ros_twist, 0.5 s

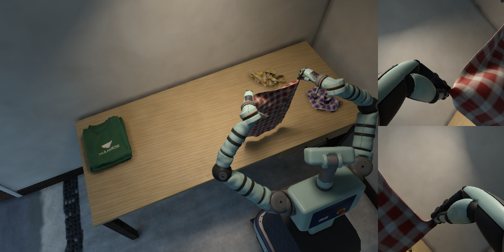R 571 -132 1302, 52 9 -85, 84 14 53, 0, tips 10 39 105, 18 40 105, 3 42 107. L 563 161 1303, 43 -19 -88, -81 35 -47, 0, tips 11 -38 104, 19 -42 105, 4 -37 105. Base. Camera -94 619 2394, 50 -11 -86, -36 -93 -9

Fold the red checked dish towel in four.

right_twist: {linear: {x: 0.000, y: 0.002, z: 0.000}, angular: {x: -0.01, y: 0.00, z: 0.00}}
right_gripper: {position: 0.000}
right_thumb: {thumb_x: 0.000, thumb_y: 0.000, thumb_z: 0.000}
right_index: {index_x: 0.000, index_y: 0.000, index_z: 0.000}
right_middle: {middle_x: 0.000, middle_y: 0.000, middle_z: 0.000}
left_twist: {linear: {x: 0.000, y: 0.002, z: 0.000}, angular: {x: -0.01, y: 0.00, z: 0.00}}
left_gripper: {position: 0.000}
left_thumb: {thumb_x: 0.000, thumb_y: 0.000, thumb_z: 0.000}
left_index: {index_x: 0.000, index_y: 0.000, index_z: 0.000}
left_middle: {middle_x: 0.000, middle_y: 0.000, middle_z: 0.000}
cmd_vel: {linear: {x: 0.047, y: 0.303}, angular: {z: -0.001}}
